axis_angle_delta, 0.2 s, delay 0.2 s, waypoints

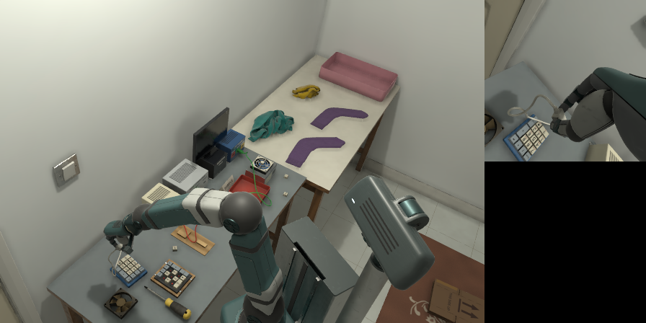R 328 -430 224, -5 -1 -100, 57 -82 -2, 7, tips 15 32 124, 15 62 125, 7 44 64. Base. Camera 500 415 1388, -43 -60 -68, -86 50 10

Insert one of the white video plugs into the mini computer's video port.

position: 3.3 3.4 2.6; rotation: 0.41 -0.23 0.88 3.4; gripper: 0.0; thumb: 0.1 1.1 -0.3; index: 0.2 -1.0 -0.3; middle: 0.0 0.1 -0.1
base: 0.0 0.0 0.0
